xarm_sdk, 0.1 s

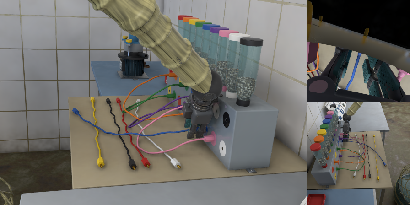R 829 -348 51, 18 57 -80, -8 -80 -59, 30. Base. Camera 325 -1335 503, 33 89 -32, 94 -33 5
arm.set_servo_cartesian([829.1, -347.6, 51.3, -143.6, -5.5, -10.0])
arm.set_gripper_position(226)
base.move(0.0, 0.0, 0.0)

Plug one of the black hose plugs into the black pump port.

arm.set_servo_cartesian([826.3, -351.2, 56.3, -143.6, -5.8, -9.9])
